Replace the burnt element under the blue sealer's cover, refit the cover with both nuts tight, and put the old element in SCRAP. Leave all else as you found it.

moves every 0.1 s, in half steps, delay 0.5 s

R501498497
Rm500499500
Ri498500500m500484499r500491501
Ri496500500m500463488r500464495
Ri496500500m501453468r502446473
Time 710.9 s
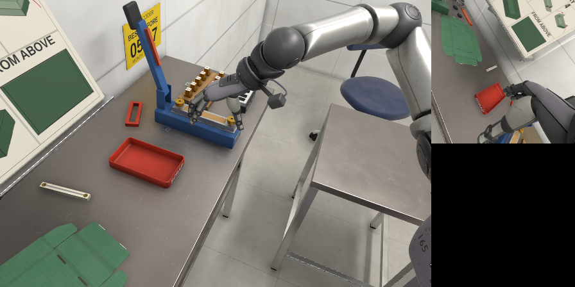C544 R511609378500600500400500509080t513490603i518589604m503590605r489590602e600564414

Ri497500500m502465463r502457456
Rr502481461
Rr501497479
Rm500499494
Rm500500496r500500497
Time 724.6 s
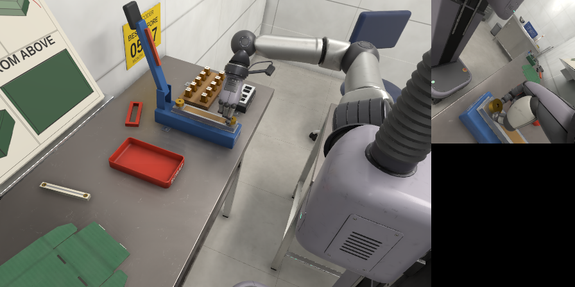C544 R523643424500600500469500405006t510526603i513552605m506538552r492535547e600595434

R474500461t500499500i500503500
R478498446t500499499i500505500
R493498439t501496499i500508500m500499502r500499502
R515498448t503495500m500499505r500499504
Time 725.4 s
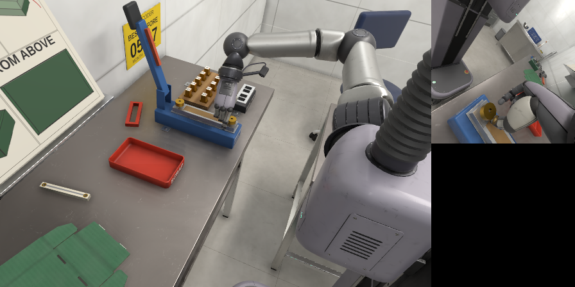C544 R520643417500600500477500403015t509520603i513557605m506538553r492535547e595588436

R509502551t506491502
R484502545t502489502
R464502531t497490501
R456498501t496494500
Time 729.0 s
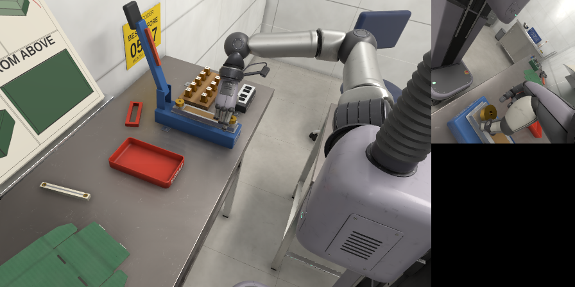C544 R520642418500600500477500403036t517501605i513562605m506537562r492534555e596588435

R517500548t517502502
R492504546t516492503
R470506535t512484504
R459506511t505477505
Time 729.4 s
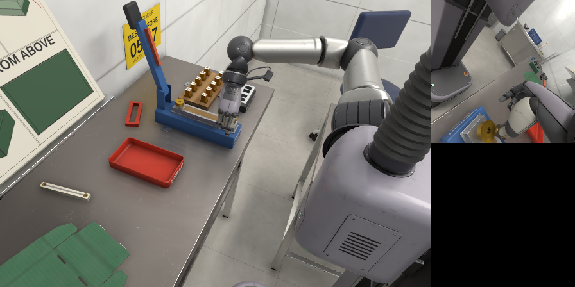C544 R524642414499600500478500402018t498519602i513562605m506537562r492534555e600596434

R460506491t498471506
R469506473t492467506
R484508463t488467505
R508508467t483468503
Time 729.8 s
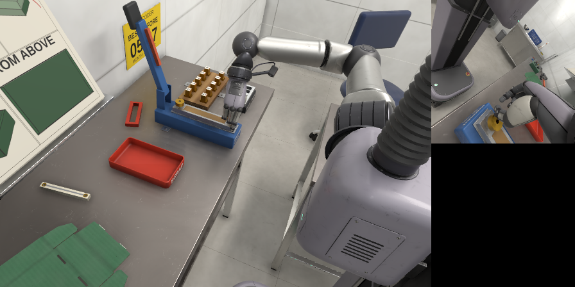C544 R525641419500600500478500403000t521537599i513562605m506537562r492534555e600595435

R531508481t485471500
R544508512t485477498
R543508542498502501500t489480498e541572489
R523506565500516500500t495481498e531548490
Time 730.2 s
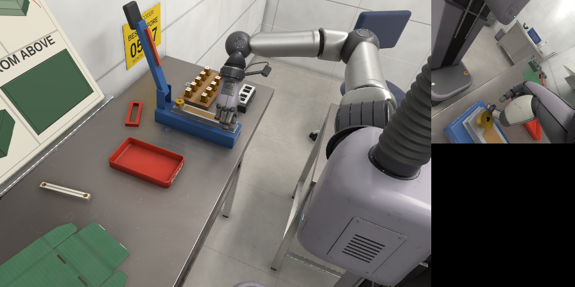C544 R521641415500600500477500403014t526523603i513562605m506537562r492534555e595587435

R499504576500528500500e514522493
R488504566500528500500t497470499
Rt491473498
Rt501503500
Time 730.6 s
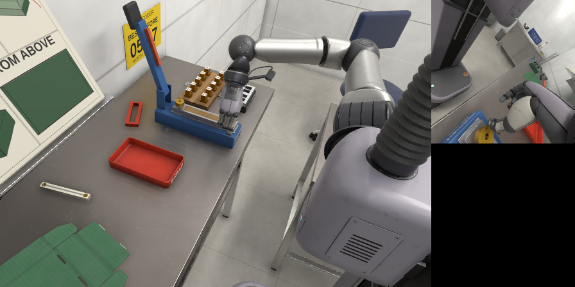C544 R524641413500600500477500403021t509516604i513562605m506537562r492534555e599594435

Rt505517501
Rt505519501
hold
hold
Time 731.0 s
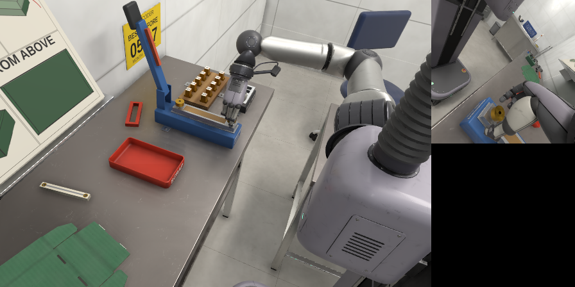C544 R526641423500600500466500406038t508499604i513562605m506537562r492534555e603600433

hold
R489502492500486500500t500501500
R479504484500472500500
R469504473502472499500
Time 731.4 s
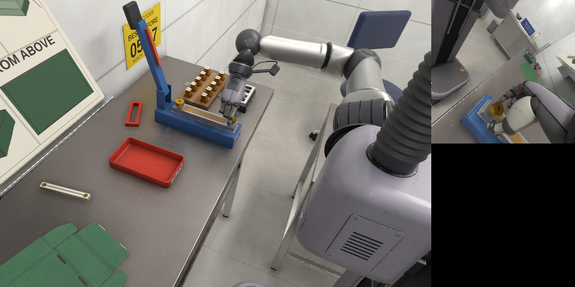C544 R525641423500600500464500407023t512514604i513562605m506537562r492534555e603600434

R468502462
R479500452500492500500
R494500447t501504500
R517500454t502506500
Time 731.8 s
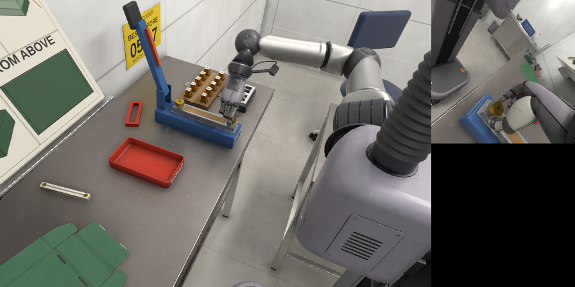C544 R524641423500600500467500406021t512515604i513562605m506537562r492534555e602599434

R535498467t504507500
R544498494t506506500
R542500517
R526502539t507498501
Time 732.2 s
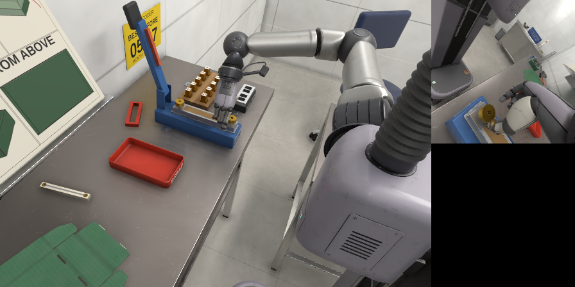C544 R520642418500600500477500403026t510511604i513562605m506537562r492534555e595588435

R508502549t505495501
R484502545t502491501
R465502533t498490501
R456500506t495490501
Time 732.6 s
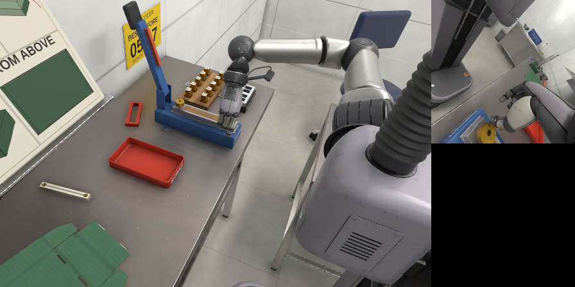C544 R524642413500600500478500402015t510522604i513562605m506537562r492534555e599593435

R458500478t492495500
R473498458t493500500
R492498448t496504500
R518498455t499505500
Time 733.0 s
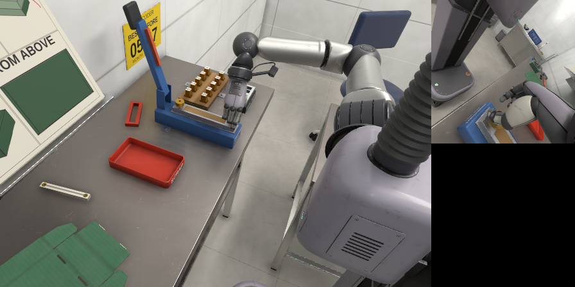C544 R525642421500600500477500403020t520517604i513562605m506537562r492534555e600595435

R536498469t502505500
R542500495t504504500
R541502520
R525502541t505498501
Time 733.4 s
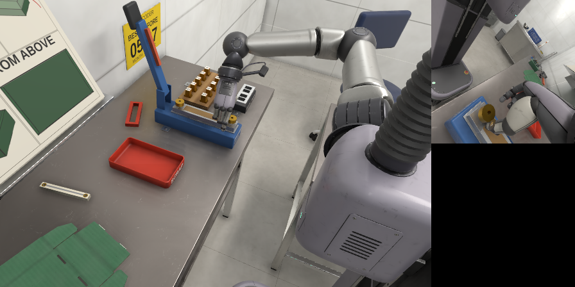C544 R520642417500600500478500403026t509510604i513562605m506537562r492534555e595587435

R508502552t503495501
R483502546t500492501
R464500531t497493501
R456498501t495495500e456430510
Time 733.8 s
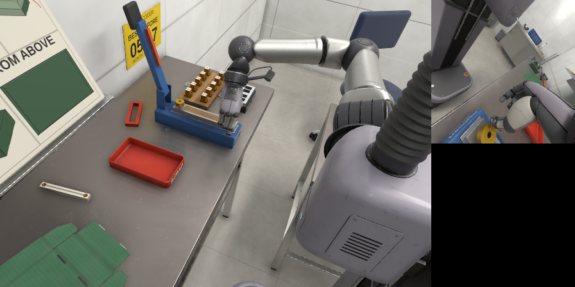C544 R525642414500600500478500402015t511521604i513562605m506537562r492534555e601596434

R460498477t495499500e463448507
R475498459t496502499
R493498450t498504499
R517498456t500505499
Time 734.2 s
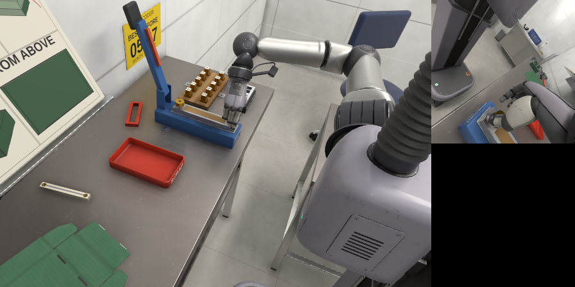C544 R525642421500600500477500403023t517514605i513562605m506537562r492534555e600594435

R534498470t503505500
R543500497
R539500521t505501501
R526502540t504497501
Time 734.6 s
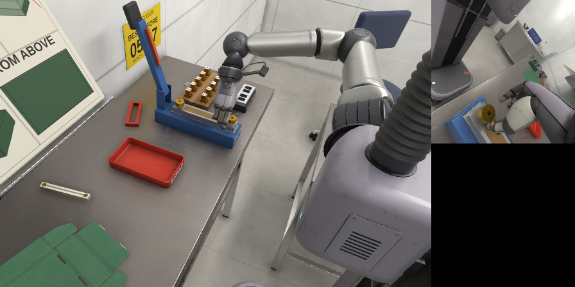C544 R520642418500600500478500403026t510511605i513562605m506537562r492534555e595588435

R509500551500504500500t502494501
R493500550500516500500t499492501
R483496544500528500500t497493500
R485494528502528499500t496496500
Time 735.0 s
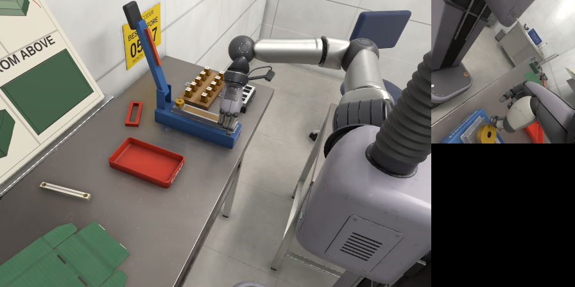C544 R524642413500600500478500403016t511521604i513562605m506537562r492534555e599594435

R492496515t498499500
Rt499501500
Rt499502500
hold
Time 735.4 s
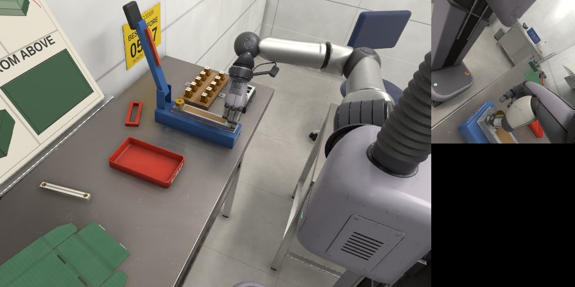C544 R526642421500600499472499404021t515515605i513562605m506537562r492534555e602599434

hold
R499500498500516500500t500506500i500496501
R499500498500528500500
R499500498500528500500t500505500i500496500
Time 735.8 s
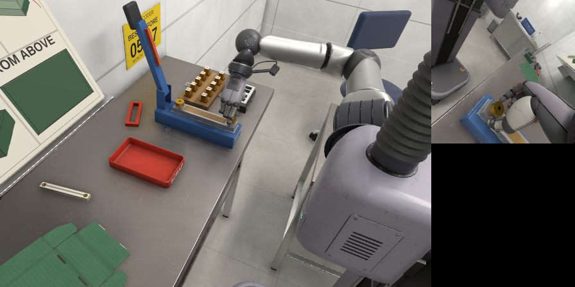C544 R525641423500600500464500407022t513514605i513562605m506537562r492534555e603600434

Rt500505500i500493500
R499500498500508500500t500505500
R499500498500502500500t500501499i500498499
R499500498500486500500t501508498i501493498m500500499r500500499
R499498498500470500500t501514496i502487496m500500497r500500497
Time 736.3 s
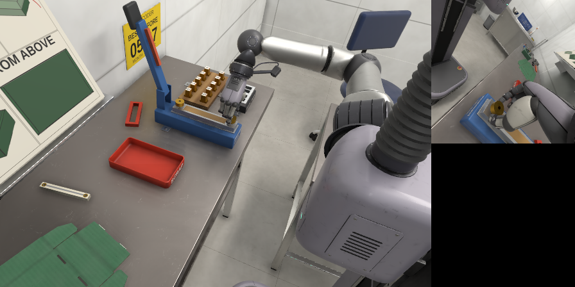C544 R525641423500600500455500411015t513520605i513559606m506537562r492534555e605604432

R499496498500456500500t501518495i502483495
R499492498500454500500m500500497
R498478496500464500500t501517495i502483494m500500497r500500498
R497462488r500500498
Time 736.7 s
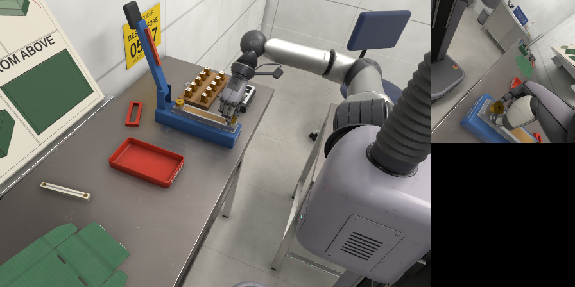C544 R525641423500600500452500412013t513521605i513557606m506537562r492534555e605605432

R486458458m500500497r500500498
R474464424
R462480390m500500498r500500498
R455498371m500500498
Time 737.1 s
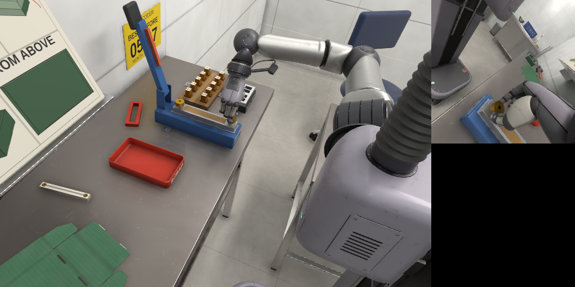C544 R525641423500600500473500404010t513523604i512555605m506537558r492534552e600596434

R456528368
R460560377m500501498r500501499
R470592408
R480612441
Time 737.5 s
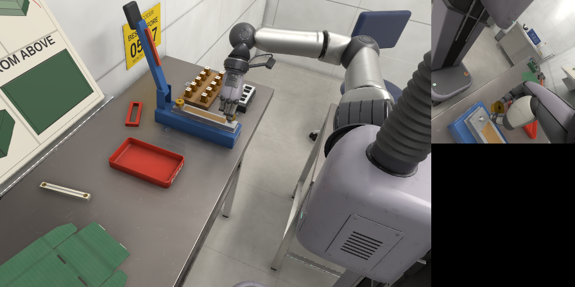C544 R523635417500600500477500403010t513523604i513555605m506537556r492534550e599592435

R490610469r500501499
R497592486
R500560496
R501530497
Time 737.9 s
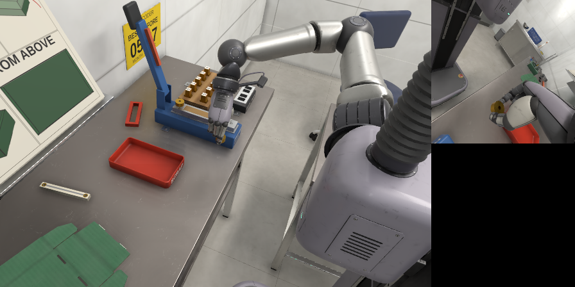C544 R515642396500600501477501403011t513523604i513555605m506538553r492535548e587579435

hold
hold
hold
Rt500513496i502488496
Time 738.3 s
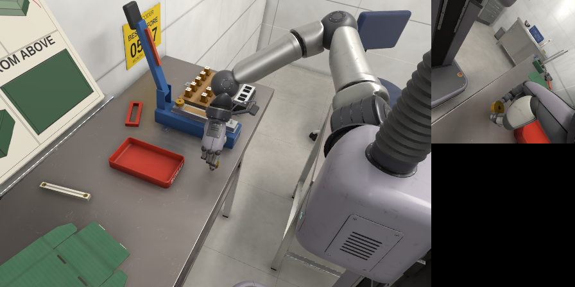C544 R514657392500600500477500403011t513523604i513555605m506538553r492536547e579579436

Rt500505499i501496499
Rt500499500i500501500
Rt500497500i500502500
Rt500496500i500503500
Rt500496500i500503500
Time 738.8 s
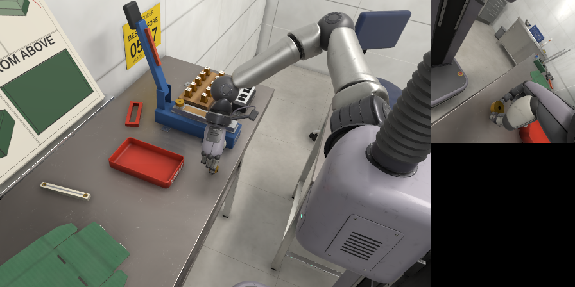C544 R514658392500600500477500403011t513523604i513555605m506538553r492536547e578580436

Rt500493500i500508500m500499504r500499504
Rm500500505r500498505
Rm500500505r500498505
Rm499500505r500499504
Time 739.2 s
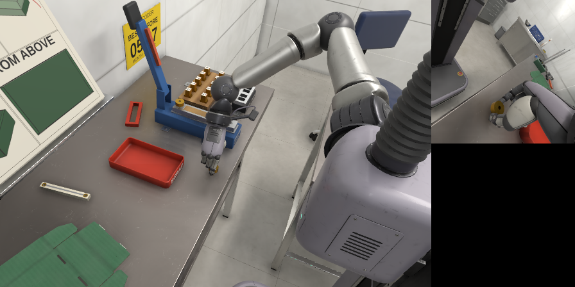C544 R514658392500600500477500403014t513521605i512557605m506538553r492536547e578580436

Rr500500503
Rm500499503
R499496498
R499474498r500500501e513502500
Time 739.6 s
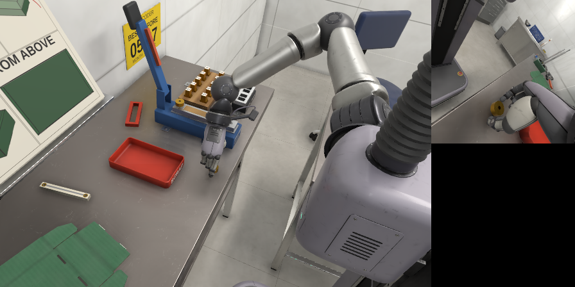C544 R514658392500600500477500403024t513514605i512565605m506537557r492534551e578580436

R496446502m500500501
R491412513
R485392528500502500500
R475396544500510500500
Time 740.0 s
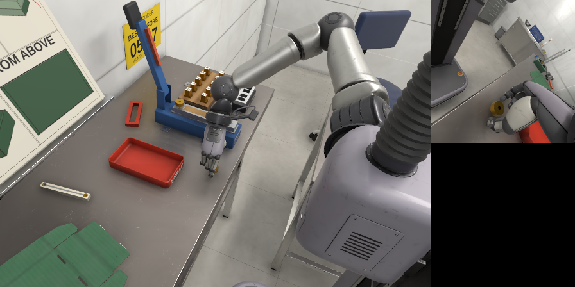C544 R514658392500600500477500403025t513513604i512566605m505537561r492534555e578580436

R468412553500522500500
R465440557500534500500
R466460559500544500500
R465476561500550500500
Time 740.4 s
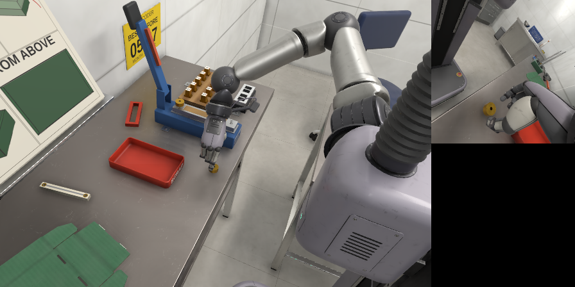C544 R513650393500600500477500403025t513513604i512566605m505536562r492534555e581579436

R462484568500552500500
R455490577500554500500
R450494585500554500500
R447498588502554499500
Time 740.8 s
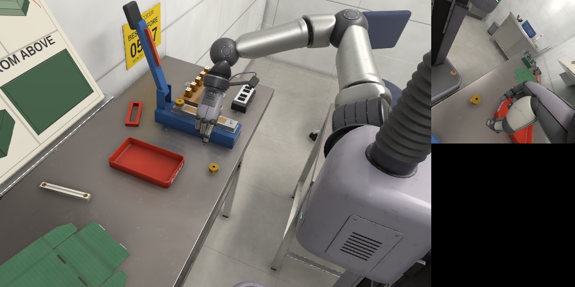C544 R508636403500600500463500407025t513513604i512566605m505537562r492534555e585577435

R446500591502554499500
R446498591502554499500
R448500590501554502500
R454506583501550502500e470494499
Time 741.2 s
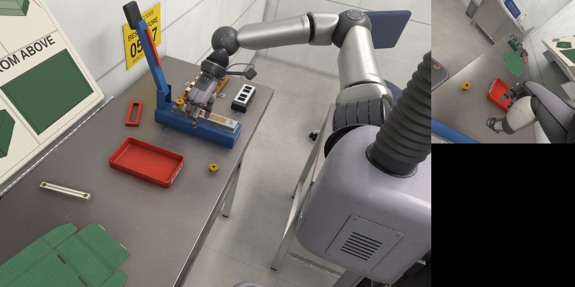C544 R503634412500600500441499419025t513513604i512566605m505537562r492534555e587577435

R459514571501544502500e471500501
R471530550
R483540528502516499500
R492536511
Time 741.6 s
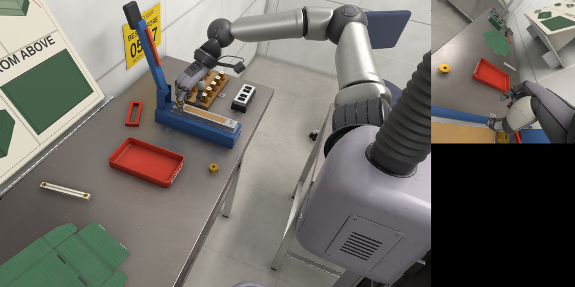C544 R493635428500600500418500442025t513513604i512566605m505537562r492534555e582574434

hold
hold
hold
hold
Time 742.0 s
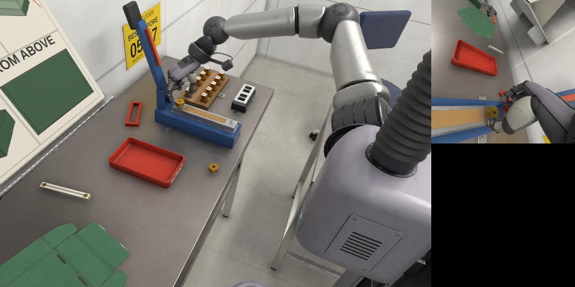C544 R488638438500600500409500458025t513513604i512566605m505537562r492534555e578574434

hold
hold
R501498497
hold
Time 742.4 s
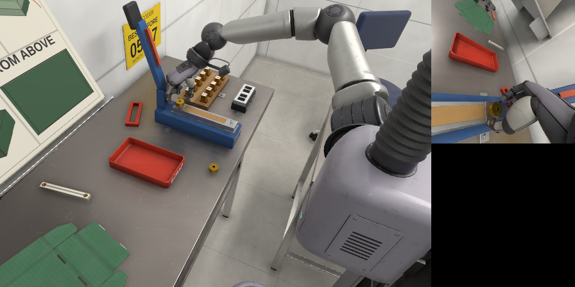C544 R488641438500600500409500459025t513513604i512566605m505537562r492534555e577575434

hold
R500504500t500505500i500495500
R501508502
R499508503t500505500i500495500
Rt500504500i500495500
Rt500504500i500495500
R501498497500498500500t500504500i500495500
R501498497500484500500t500504500i500495500
R501498497500468500500t500505500i500497500
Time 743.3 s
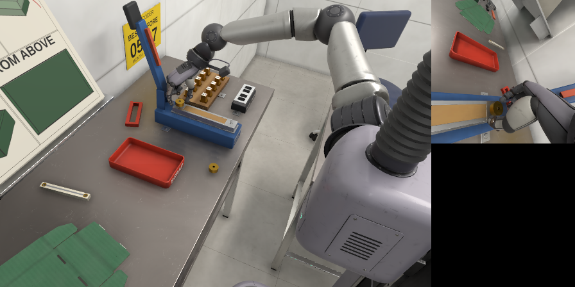C544 R488642439500600500409500459019t513517605i513561605m505537562r492534555e576575435

R499498498500454500500t500506498i501493498
R498500496500448500500t501516495i503483494m500500498r500500498
R498498496498446501500t502525490i505473488m500500497
R500498496498446501500t501518494i504480493r500500497
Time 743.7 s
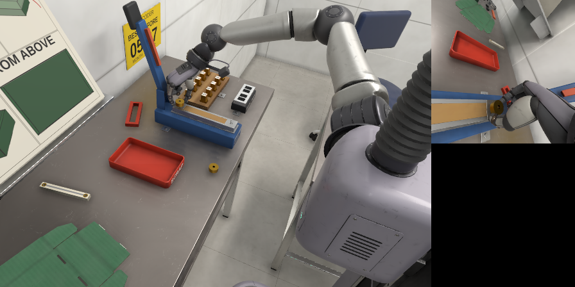C544 R488642439500600500409500458013t513521605i512557606m505537562r492534555e576576435

R500498496500446500500t500513496i503486495m500500497
R500498496500446500500t499514496i502484495r500500498
R500498496500446500500t498517494i502481493m500500497r500500498
R500498496500446500500t498521492i503478491r500500498
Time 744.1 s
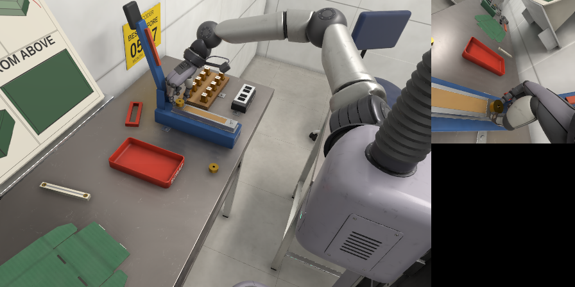C544 R487643439500600500423500437009t514524604i513555605m505537561r492534554e571578435

R500498496500446500500t498524490i505475489m500500497r500500498
R500498496500448500500t497527489i505473487r500500498
R500498496500460500500t496529487i506470485m500500498r500500498
R502498495t494529487m500500498r500501498
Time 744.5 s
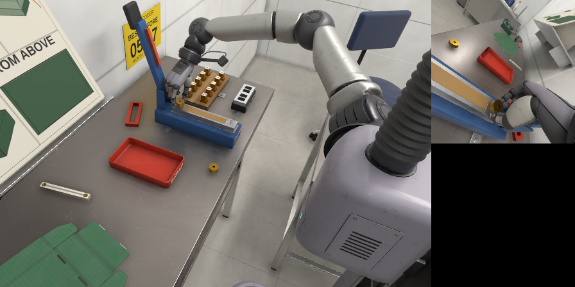C544 R487643439500600500441500419009t516524604i513555605m506537558r492534552e566579434

Rm500501498
Rt492529487
hold
Rt491529487r500501499
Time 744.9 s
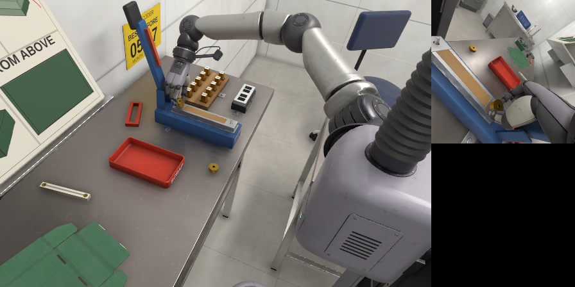C544 R487643439500600500466500406008t520525604i513554605m506537555r492534549e558581433

Rt496522492i505476490
Rt497508498i502492498r499500500
Rt500499500i500501500r500499501
Rt500498500i500502500
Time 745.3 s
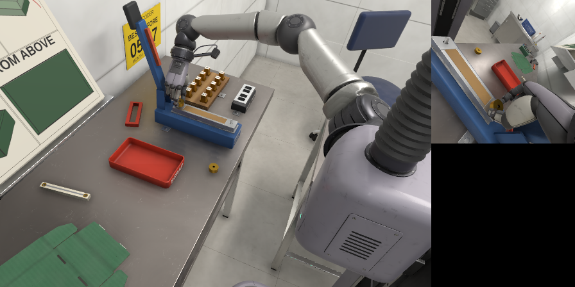C544 R487643439500600500472500404008t520525604i513554605m506538553r492535548e555582432

Rt499497500i500503500
Rt499497500i500504500
Rt495493500i500507500m500499504r500500503
Rt494495500i500504500m500500505r500499505
Rt494497500m500500505
